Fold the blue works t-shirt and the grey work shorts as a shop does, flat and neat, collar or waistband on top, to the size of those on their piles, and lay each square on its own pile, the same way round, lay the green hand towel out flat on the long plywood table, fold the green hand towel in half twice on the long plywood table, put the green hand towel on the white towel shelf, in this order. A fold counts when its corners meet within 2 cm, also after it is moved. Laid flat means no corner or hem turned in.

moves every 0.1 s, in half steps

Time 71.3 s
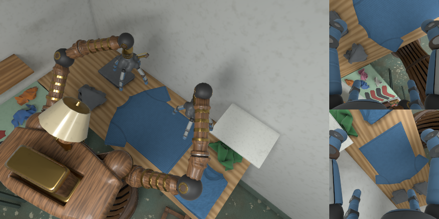C561 R551776389500600500410500543195t500390679i609500679m500609679r391500679e537748294 L460780465500600500590500457196t500610679i610500679m500390679r390500679e366754472

R496498498 L496498498
Li503500499r497500499
Li513500495r487500495
Li523500489r477500489
Li529500483r471500483
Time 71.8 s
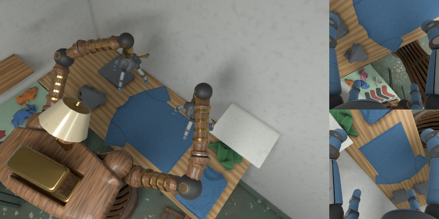C561 R551776389500600500410500543195t500390679i609500679m500609679r391500679e537748294 L460780465500600500590500457196t500610679i628500671m500390679r372500671e366754472

Li522500484r478500484
Li511500491r489500491
Li505500496r495500496
hold
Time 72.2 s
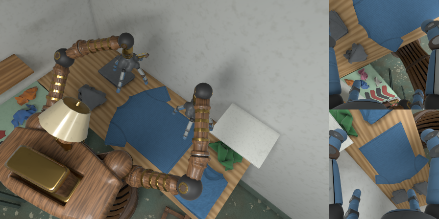C561 R551776389500600500410500543195t500390679i609500679m500609679r391500679e537748294 L460780465500600500590500457196t500610679i641500662m500390679r359500662e366754472

hold
Ri503500499r497500499 Li505500496r495500496
Ri513500494r487500494
Ri523500489r477500489 Li502500498r498500498
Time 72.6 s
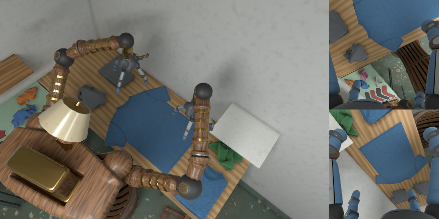C561 R551776389500600500410500543195t500390679i617500676m500609679r383500676e537748294 L460780465500600500590500457196t500610679i646500658m500390679r354500658e366754472

Ri526500486r474500486
Ri521500486r479500486
Ri513500490r487500490
Ri505500496r495500496
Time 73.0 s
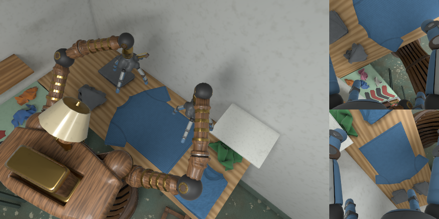C561 R551776389500600500410500543195t500390679i641500662m500609679r359500662e537748294 L460780465500600500590500457196t500610679i646500657m500390679r354500657e366754472

Ri505500496r495500496
Ri504500496r496500496
B501496496
Ri503500497r497500497 B502486485
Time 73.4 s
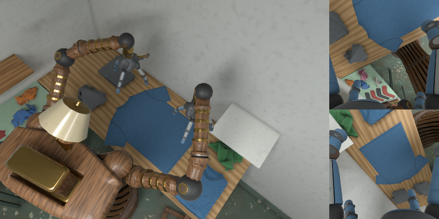C561 R552775387500600500410500544195t500390679i642500661m500609679r358500661e537748293 L461780465500600500590500456196t500610679i646500657m500390679r354500657e367754472

Ri503500497r497500497 B504473470
B505463459
L514500489 B506456452
Ri503500497r497500497 B506454450
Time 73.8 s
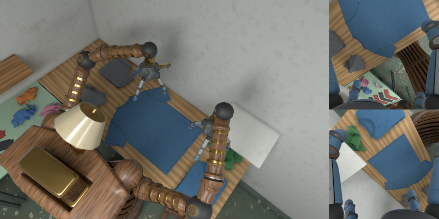C561 R575776359500600500417500555195t500390679i642500662m500609679r358500661e545748271 L495780448500600500583500445196t500610679i646500657m500390679r354500657e398754469

B506458454
Ri503500497r497500497 B505467462
Ri503500497r497500497 B503478474
Ri503500497r497500497 B501491489
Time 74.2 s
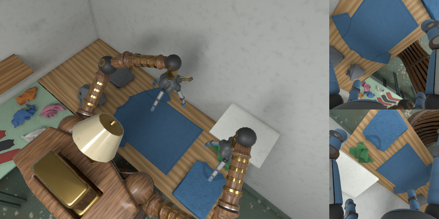C561 R589776335499600501423499563195t500390679i640500663m500609679r360500663e551747249 L519780432499600500577501437196t500610679i646500657m500390679r354500657e427754463

Ri503500497r497500497
Ri503500497r493500494
Ri503500497
Ri504500496r493500493
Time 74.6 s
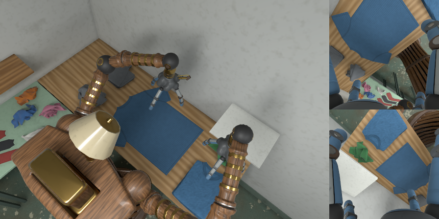C561 R587775338500600500422500563195t500390679i637500665m500609679r356500659e551747249 L517780434500600500578500437196t500610679i646500657m500390679r354500657e427754462

Rr497500497
Ri506500495r498500498
Rr497500497
Rr496500496
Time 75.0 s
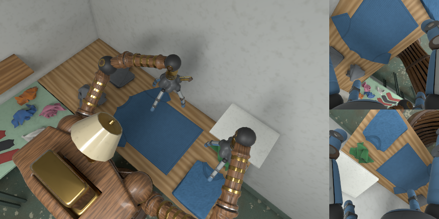C561 R589776336500600500423500563195t500390679i639500664m500609679r357500660e552748248 L518780433500600500577500437196t500610679i646500657m500390679r354500657e428754462

Ri505500496
Ri505500496
R499500497i505500496
Ri504500496e506498501 Le506498501
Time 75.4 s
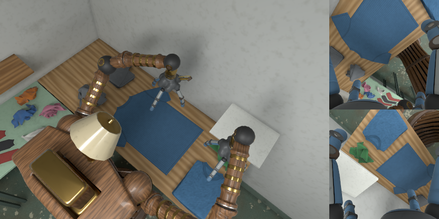C561 R588776337500600500422500563195t500390679i643500660m500609679r357500660e552748248 L518780433500600500578500437196t500610679i646500657m500390679r354500657e428754462

R496500498i503500497e507494499 L496500498e502494505
Re507490499 Le501492507
Re508488497 Le502492510
Re509486495 Le502488510
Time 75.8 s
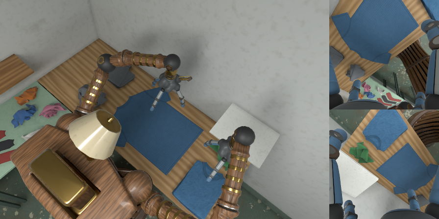C561 R588776337500600500422500563195t500390679i646500658m500609679r357500660e552745247 L518780433500600500578500437196t500610679i646500657m500390679r354500657e427752464

R496500498e510484493 Le502486510
Re510482493 Le503484512
Re510480493 Le501482513
Re510478493 Le501482513
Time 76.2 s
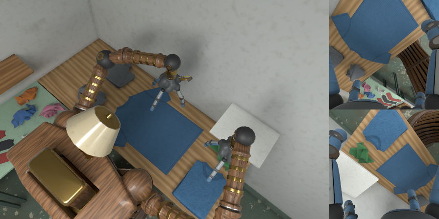C561 R588776336500600500422500563195t500390679i646500658m500609679r357500660e553741245 L518780433500600500578500437196t500610679i646500657m500390679r354500657e427748466

Re511478494 Le501482513
Re511478494 L496500500e503482512
Re511478494 Le503482512
Re511478494 Le501480512
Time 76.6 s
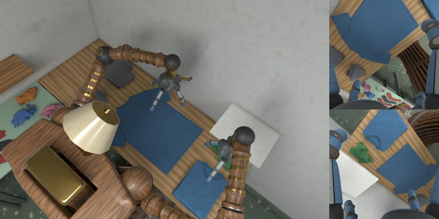C561 R588776337500600500422500563195t500390679i646500658m500609679r357500660e555735242 L518780433499600500578500437196t500610679i646500657m500390679r354500657e426743469

Re511478496 Le502480510
Re511480496 Le502484510
R496496498e510482498 L496498500e503486508
Re509484500 Le504488506
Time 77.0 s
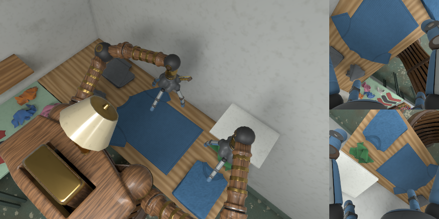C561 R588776336500600500422500563195t500390679i646500658m500609679r357500660e556731240 L518780433499600500578500437196t500610679i646500657m500390679r354500657e425738472

R496496500e509488500 Le505490504
Re508490501 Le505492504
L496496498
Re505494502 Le504496500
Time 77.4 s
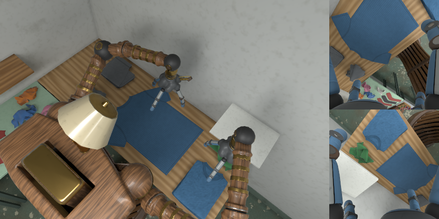C561 R588776337500600500422500563195t500390679i646500658m500609679r357500660e556728240 L518780433500600500578500437196t500610679i646500657m500390679r354500657e425736473

hold
hold
hold
hold
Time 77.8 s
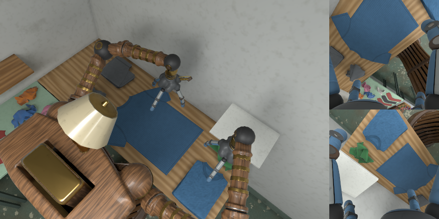C561 R588776337500600500422500563195t500390679i646500658m500609679r357500660e556728239 L518780433500600500578500437196t500610679i646500657m500390679r354500657e425736473

R493502501500498500500t500503500m500498500r497500497e513512506 L493502501500498500500t500497500m500502500
R490510502500496500500t500508500m500492500e524530506 L487510501500496500500t500492500m500508500
R486520507500492500500t500512500m500488500e533546506 L481522503500492500500t500488500m500512500
R482532512500490500500t500510500m500489500e530544507 L474532504500490500500t500490500m500511500
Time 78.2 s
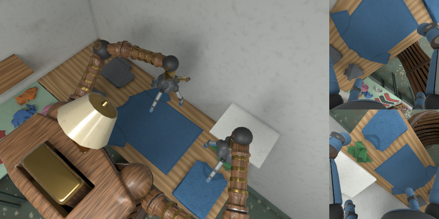C561 R587780338500600500420500560178t500401679i646500658m500599679r358500661e560733239 L515784433499600500580501440179t500599679i646500657m500401679r354500657e423737474

R476546516500486500500t500507500m500489500 L466544507500486500500t500493500m500511500
R470556518500482500500t500505500m500489500 L459554508500482500500t500495500m500511500
R468560519500480500500t500505500m500489500 L455558509500480500500t500495500m500511500
R468560519500480500500t500506500m500489500 L455560509500480500500t500494500m500511500
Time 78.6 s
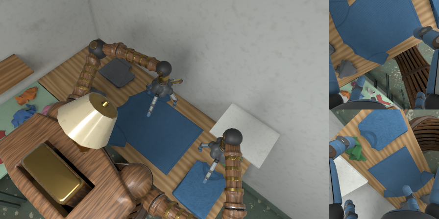C561 R581793342500600500412500548157t500409679i646500658m500585679r358500661e564741240 L507796435499600500588501452157t500591679i646500657m500414679r354500657e415741479

R470560518500480500500t500508500m500489500 L457560508498480499500t500493500m500511500
R473560517501480498500t500508500m500489500e516522509 L457558508498482499500t500492500m500511500
R470560518501480498500t500508500m500489500e515518511 L457558508500482500500t500492500m500512500
R469560517502482501500t500508500m500489500 L457558508500480500500t500492500m500512500
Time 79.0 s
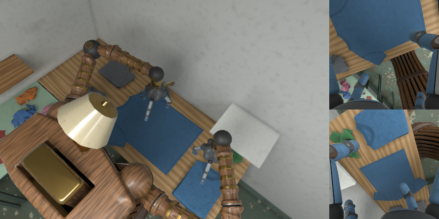C561 R575807346500600500406500534133t500419679i646500658m500572679r358500661e567746242 L498810437500600500594500466133t500581679i646500657m500428679r354500657e406746483

R469560517502482501500t500508500m500488500 L457560508500480500500t500492500m500512500
R471560516500480500500t500508500m500488500 L456560507500482500500t500492500m500512500
R470560518500480500500t500508500m500488500 L456560507500482500500t500492500m500512500
R469560517500480500500t500510500m500487500 L456560507500480500500t500491500m500512500
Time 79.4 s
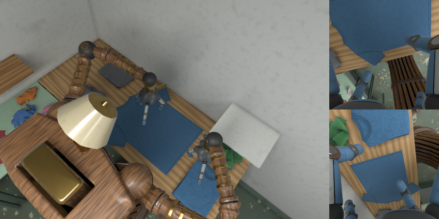C561 R569821349499600500402500519108t500430679i646500658m500558679r358500661e572753245 L489824438500600500598500481108t500571679i646500657m500443679r354500657e398751485

R468560514501482498500t500511500m500487500 L457560508500480500500t500489500m500513500
R468558514501482498500t500512500m500487500 L456558505500482500500t500488500m500513500
R468560514500480500500t500512500m500487500 L456558505500482500500t500488500m500513500e464538513
R468560514502480501500t500513500m500487500 L456560507500480500500t500487500m500513500e462540512
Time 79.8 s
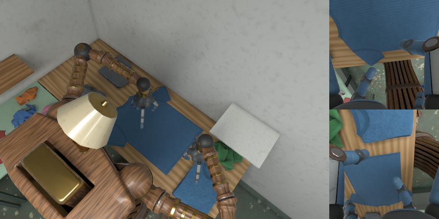C561 R563835353500600500400500504077t500445679i646500658m500542679r358500661e576761249 L480838439500600500600500496078t500556679i646500657m500458679r354500657e389757488

R468560514502482501500t500513499m500494499 L456562507500480500500t500487500m500507500e464534508
R468560514500482500500t500513499m500493499 L456562507500482500500t500487500m500506500
R468560514500480500500t500513500 L456560505500482500500t500487500m500504500
R467560512501480498500t500511500e517542531 L455560504500480500500t500493499m500502499
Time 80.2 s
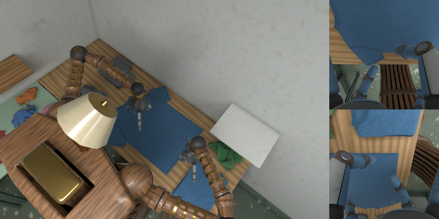C561 R556850356500600500401499489052t500462679i646500658m500534679r358500661e580769254 L471852441499600500599501511053t500539679i646500657m500466679r354500657e381765489

R465560511501480498500t500505498i498500502m500489496r497500498e517546527 L455562504501480498500t500492497i497500502m500513495r503500502
R467558512500480500500t500501500i501500500m500499500r496500496 L455562504501480498500t500497500i500500499m500501500r500500499
R465560511500478500500t500504499i499500500m500496499r497500497 L455562504500478500500t500497499i501500500m500504498r499500500
R466560509500476500500t500513495i496500503m500486493r504500503 L455562504500476500500t500489496i497500503m500513494r503500503
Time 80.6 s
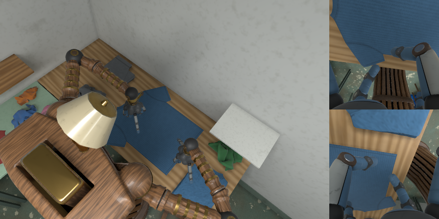C561 R549864358500600500404500472040t500468678i644500660m500528677r355500658e583779260 L461866442500600500596500528042t500533678i645500658m500472677r355500658e372772489

R467558510501476498500t500501501i500500499m500504502r499500499 L454562501500476500500t500501500i501500500m500498501r499500500
R467558510503478499500i505500496m500508503 L454560500500476500500t500497499i497500502m500504499r502500502
R466558507502478501500i509500492 L452560499500478500500t500504503i502500498m500489504r498500498
R467558505500476500500i505500496 L453560497500478500500
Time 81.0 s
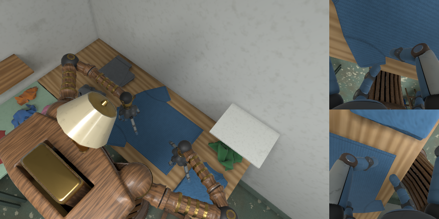C561 R542877360500600500411500455045t500468679i644500659m500532678r354500658e585787266 L451880442500600500589500545040t500531678i644500659m500472677r356500659e363781488

R468558503500476500500i504500496 L455558493500476500500
R470558504500476500500i501500498e500560520 L454558491502476501500m500497501
R472556503501476498500i501500499e498558519 L453556488502476501500
R473554501501478498500e500540524 L454554484500476500500
